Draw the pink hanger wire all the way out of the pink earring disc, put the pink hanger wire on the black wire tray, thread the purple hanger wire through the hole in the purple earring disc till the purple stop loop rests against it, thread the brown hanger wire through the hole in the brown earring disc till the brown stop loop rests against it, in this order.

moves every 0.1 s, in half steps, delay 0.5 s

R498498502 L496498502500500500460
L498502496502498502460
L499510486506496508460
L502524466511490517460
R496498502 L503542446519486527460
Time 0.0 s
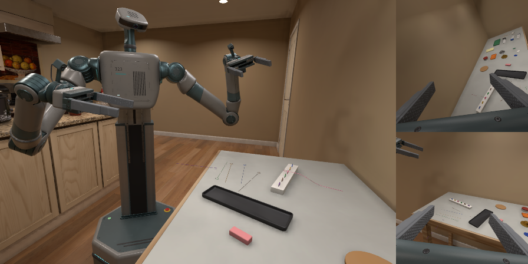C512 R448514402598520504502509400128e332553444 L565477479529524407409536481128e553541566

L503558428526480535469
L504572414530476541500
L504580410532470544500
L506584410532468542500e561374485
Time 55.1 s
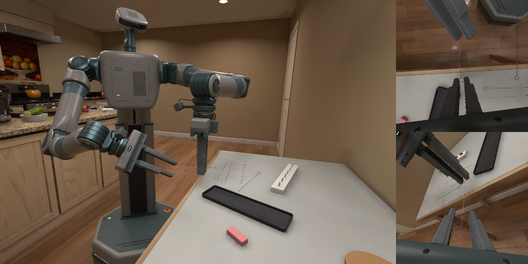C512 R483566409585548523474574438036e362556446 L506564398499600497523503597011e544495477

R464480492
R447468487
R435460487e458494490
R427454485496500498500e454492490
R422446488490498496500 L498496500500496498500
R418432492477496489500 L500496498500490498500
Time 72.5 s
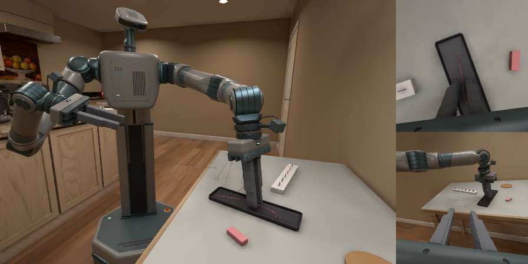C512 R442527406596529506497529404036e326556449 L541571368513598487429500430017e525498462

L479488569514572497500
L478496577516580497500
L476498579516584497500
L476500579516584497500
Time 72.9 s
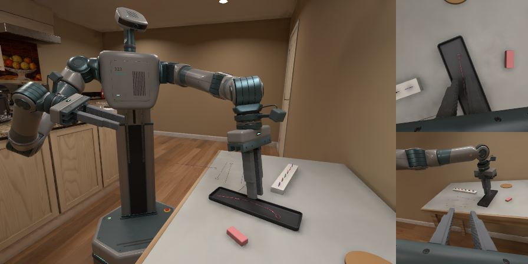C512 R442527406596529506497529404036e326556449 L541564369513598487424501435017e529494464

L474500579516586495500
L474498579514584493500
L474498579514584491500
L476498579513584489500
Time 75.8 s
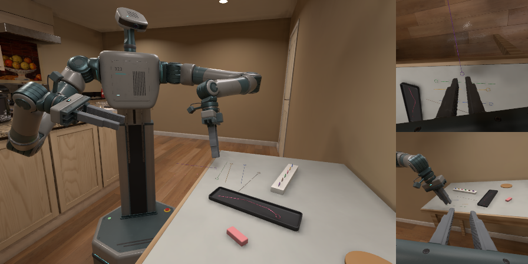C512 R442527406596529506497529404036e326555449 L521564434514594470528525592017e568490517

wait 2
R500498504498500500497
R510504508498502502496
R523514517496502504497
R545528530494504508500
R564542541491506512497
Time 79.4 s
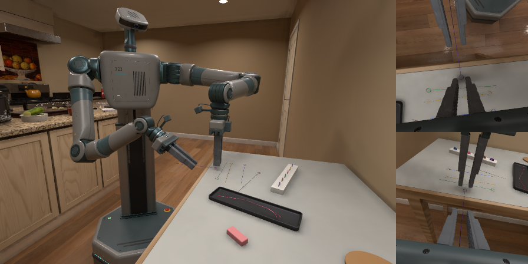C512 R500575438579557478474500404021e372572471 L522570432500600500527500596017e563491505

R498496502500500500497
hold
R498498500500500500497
hold
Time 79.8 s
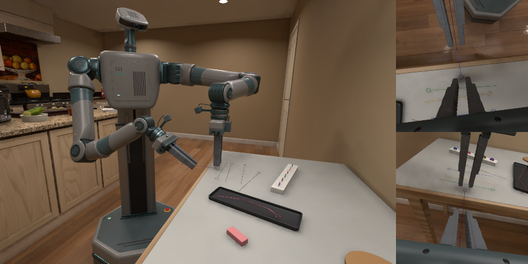C512 R500575438579557478474500404012e372572471 L522570432500600500527500596017e563491505

R498498500500500500497
hold
hold
L498500502502500504500
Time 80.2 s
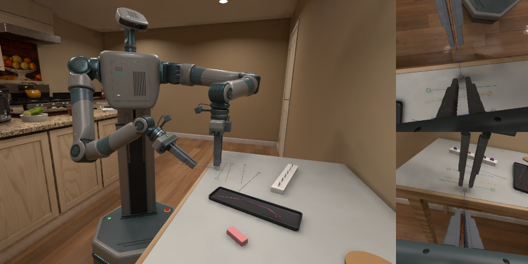C512 R500575438579557478474500404001e372572471 L522570432500600500527500596017e563491505

L498500502502500508500
L498502502503500512500
L498502502503500514500
R498494502 L498502502503500516500
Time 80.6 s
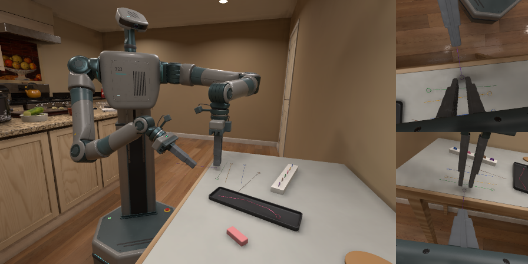C512 R500575438579557478474500404000e372572471 L522570432500600500527500596017e563491505

R496490502 L498504502503500516500
R498484502 L498504502505500516500
R498482502 L496504502505500516500
R498484502 L496504502505500514500
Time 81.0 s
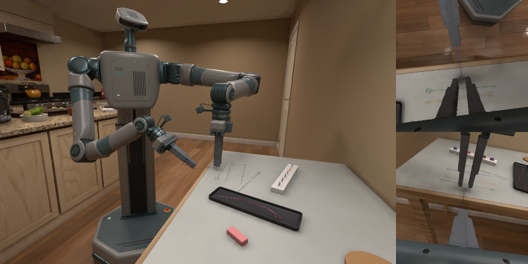C512 R500575438579557478474500404000e372572471 L522570432496600501527500596017e564492506

R498486500 L496502502503500512500
hold
R498492500 L498498502
hold
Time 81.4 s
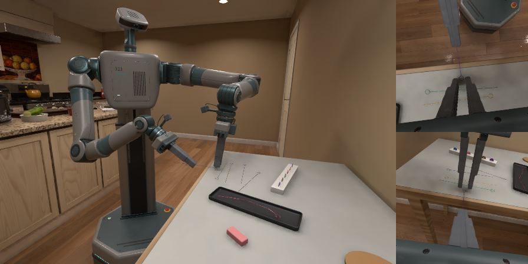C512 R500573438579557478474500404000e373572471 L522571432487599504527500596017e564493507

hold
hold
hold
hold
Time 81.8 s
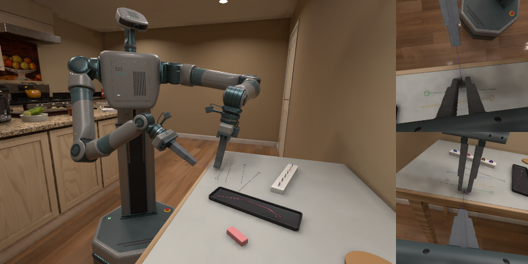C512 R500572438579557478474500404000e373571470 L522572432480598506527500596017e564494508

hold
hold
hold
hold
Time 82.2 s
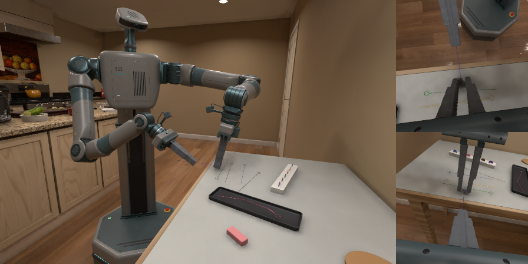C512 R500571438579557478474500404000e373571470 L522572432480598506527500596017e564494508

hold
hold
hold
hold
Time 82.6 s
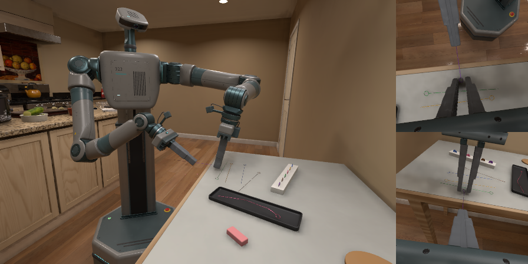C512 R500571438579557478474500404000e373571470 L522572432480598506527500596017e564494508

hold
hold
hold
hold
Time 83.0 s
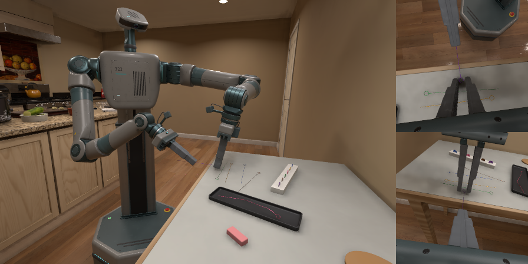C512 R500571438579557478474500404000e373571470 L522572432480598506527500596017e564494508

hold
hold
hold
hold
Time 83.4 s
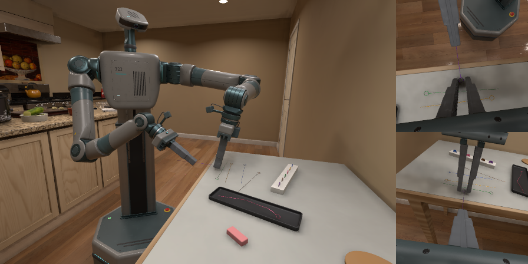C512 R500571438579557478474500404000e373571470 L522572432480598506527500596017e564494508

hold
L498500500
L496502500
hold
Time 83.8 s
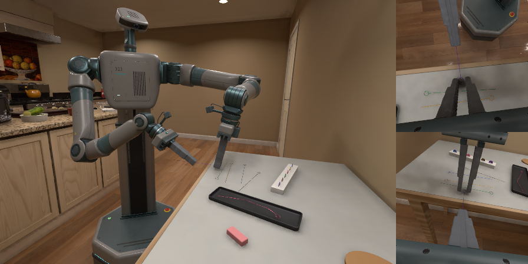C512 R500571438579557478474500404000e373571470 L522572432480598506527500596017e564494508

hold
hold
L498498502
hold
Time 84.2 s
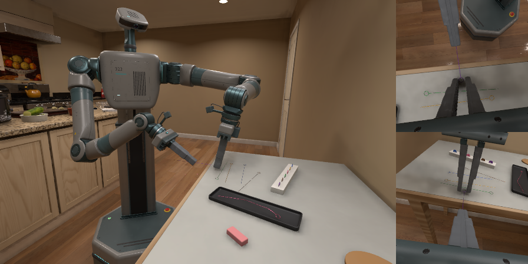C512 R500571438579557478474500404000e373571470 L522572432480598506527500596017e564494507

hold
L498498502500500500497
L498498502500500500496
hold
L498498502500500500497
hold
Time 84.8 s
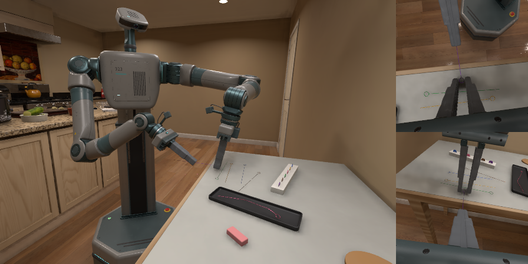C512 R500571438579557478474500404000e373571470 L522573432480598506527500596017e564494507

hold
hold
hold
R498498502498500500530
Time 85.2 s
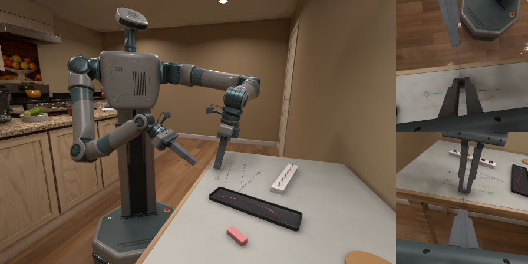C512 R500571438579557478474500404000e373571470 L522573432480598506527500596011e564494507

hold
hold
hold
hold
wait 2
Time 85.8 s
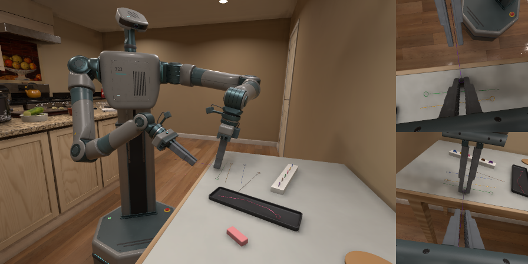C512 R500571438579557478474499404030e373571470 L522573432480598506527500596011e564494507

hold
R494490502
R490478504
R482460505
R474444507
R464434492500500498500
R454430464500496494500
R445432433498492490500
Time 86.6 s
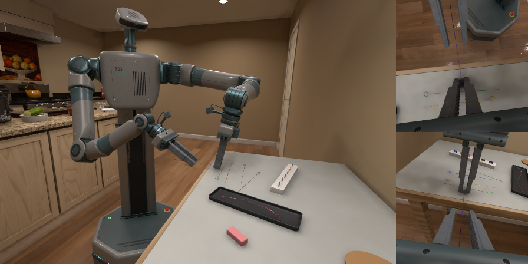C512 R500570438579557478474499404030e373571470 L522573432480598506527500596011e564494507

R438436409499488488500
R433438399497488486500 L498492500
R431440395497488486500e425460432 L498482502
R435440397497488486500e431460439 L498472502
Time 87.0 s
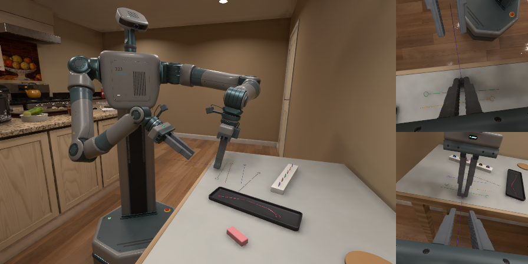C512 R495561437580556478474499403030e372570466 L522573432480598506527500596011e564494507

R440444405497488486500 L498468502
R450454420499490488500 L498472502
R461464440498494490500 L498480502
R474476463498496494500
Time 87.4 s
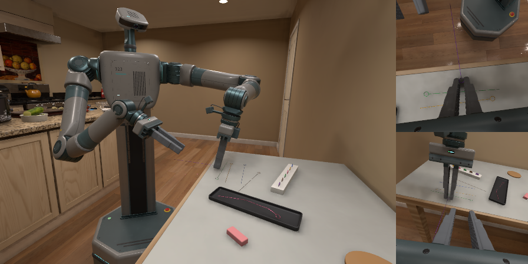C512 R486552422584551483480500402030e361564455 L522572432480598506527500596011e564494507

R485486481
hold
hold
hold
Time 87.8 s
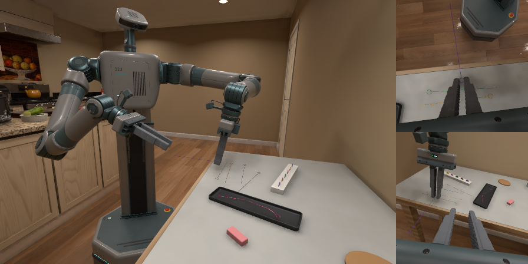C512 R478545408588545487486500401030e352558447 L522568432480598506527500596011e564492508

R498498502
hold
hold
hold
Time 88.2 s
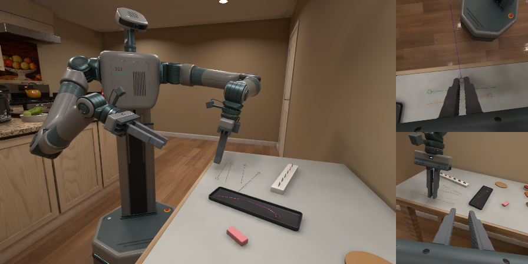C512 R476543405589544488487500401030e350557446 L522568432480598506527500596011e565492508

R498500502
hold
R498500502
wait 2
L498482500500498500500e500490498
L498470500500492500500e502482500
L500464496500474498500
L502472494500454498500
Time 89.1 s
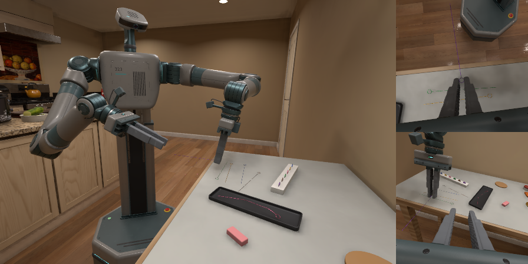C512 R476543405589544488487500401030e350557446 L522568432480598506527500596011e565492508

L502482490500436498500
L505490488500424498500
L503496486500418498500
L505498486500416498500
L503498486500416496500
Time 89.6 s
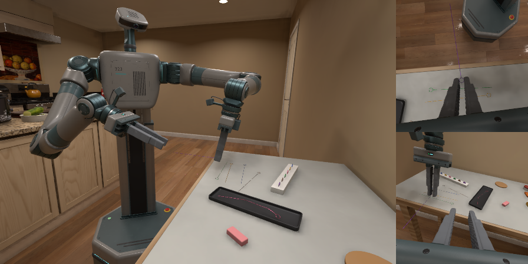C512 R476543405589544488487500401030e350557446 L522564432480598504520500598011e565489509

L505496488500416496500
L505496486500416498500e500498500
L505496486500414498500e500494498
L505498486502414498500
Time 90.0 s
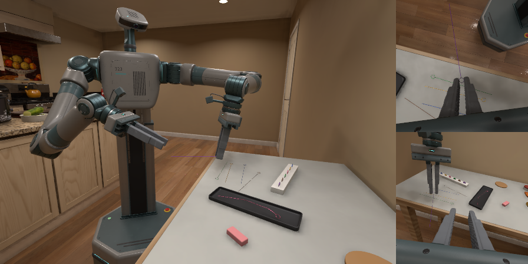C512 R476543405589544488487500401030e350557446 L523563430481598497479499598011e566489512

R498498502 L503498486502414498500
L503498486502416498500
L503496486502416498500
L505496488502414498500
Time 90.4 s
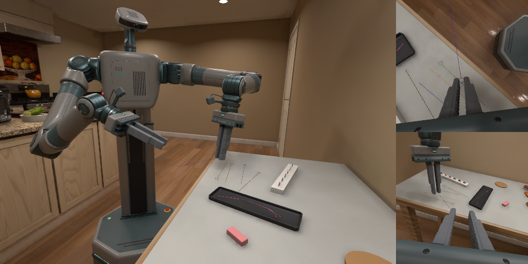C512 R476543405589544488487500401030e350557446 L524563427486598489438499578011e567489513

L505498488502414498500
L505498488502414498500
L503498486502416500500e487502471
L505498486502416500500e484500465
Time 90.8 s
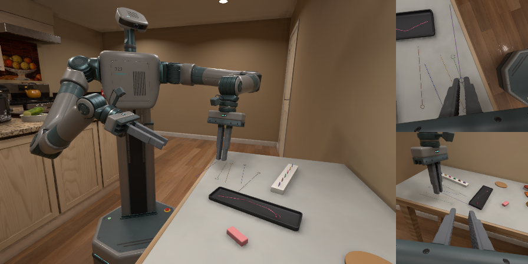C512 R476543405589544488486500401030e350557446 L525563425493599486409499542011e566489511

L505498486502414500500
L505498486502414500500
L505496486502416500500
L505496488502420500500
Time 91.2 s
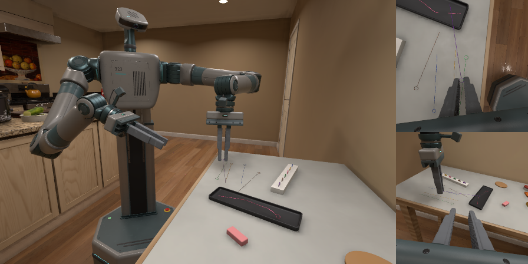C512 R476543405589544488486500401030e350557446 L526563423500599486400500496011e565490507

L502498490502428500500
L502504494502446500500
L500508496502464500500
L498506498500480500500
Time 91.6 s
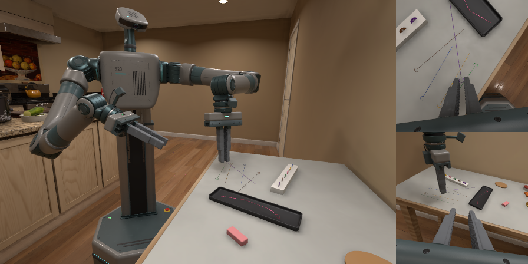C512 R476543405589544488486500401030e350557446 L527563420506599488413499451011e562490503

hold
hold
L498498502
hold
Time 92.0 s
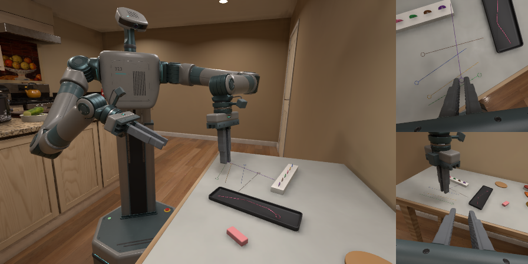C512 R476543405589544488486500401030e350557446 L528563419509599493437500423011e560491499

hold
L500508504
L504516504
L504516504
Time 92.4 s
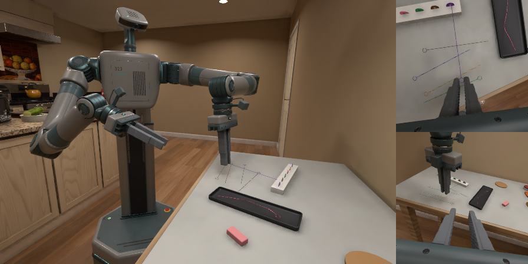C512 R476543405589544488486500401030e350557446 L528564418509599493442500419011e560492499

L506510500
hold
hold
L500498500
L500498500
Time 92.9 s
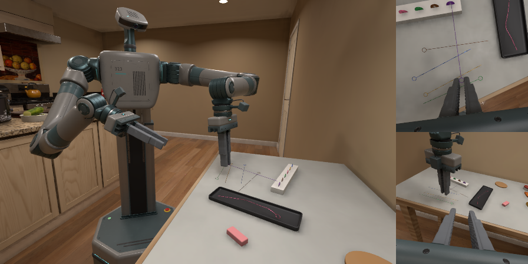C512 R476543405589544488486500401030e350557446 L529566419509599493442500419011e560492499

L502498498
L504498496
L504496496
L504496496
hold
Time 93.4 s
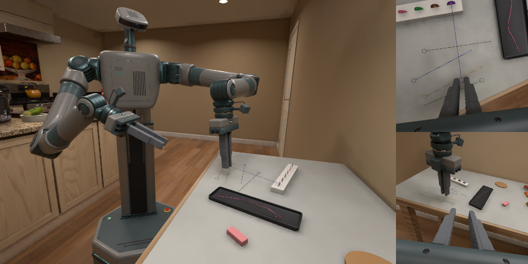C512 R476543405589544488486500401030e350557446 L529567418509599493442500419011e560493499

hold
L500498500
hold
hold
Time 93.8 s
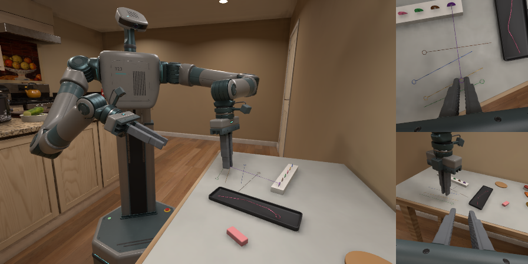C512 R476543405589544488486500401030e350557446 L530567418509599493441500419011e560493499

hold
L508496494
L521496485502498502500
L535496474
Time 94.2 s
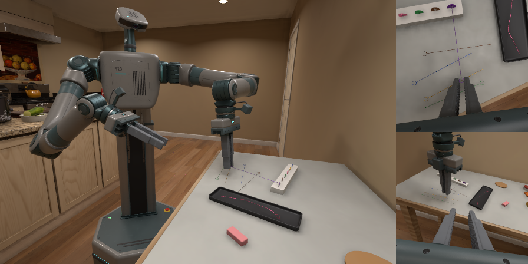C512 R476543405589544488486500401030e350557446 L531567417509599493442500419011e560493499

L544496468
L548498464502500502500
L550498462502500502500
L552498460502500502500
L552500460502500502500
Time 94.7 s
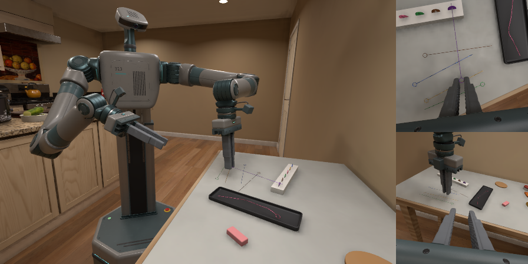C512 R476543405589544488486500401030e350557446 L533567416509599494442500419011e560493498

L552500460
L552500460500500502500
L552500462500500502500
L550502462
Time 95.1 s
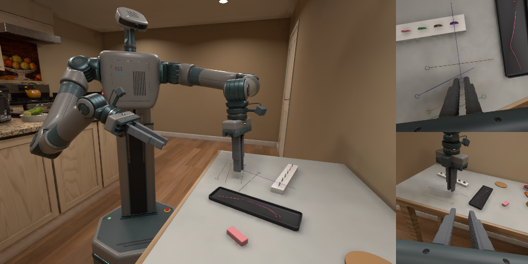C512 R476543405589544488486500401030e350557446 L541567410507600495442500418011e558493495

L546502466502500500500
L537502472502500500500
L525500483
hold
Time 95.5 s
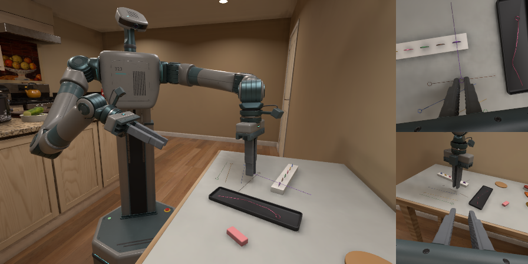C512 R476543405589544488486500401030e350557446 L549567403506600496442500418011e555493490

hold
hold
hold
hold
